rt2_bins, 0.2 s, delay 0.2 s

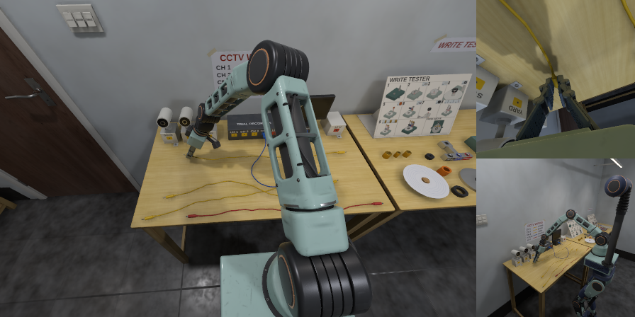R 578 309 55, 12 42 -90, -96 28 0, 11. Base. Camera -5 130 739, 62 -4 -79, -7 -100 0

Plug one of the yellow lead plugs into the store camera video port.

0 133 117 134 129 127 87 255 128 128 128
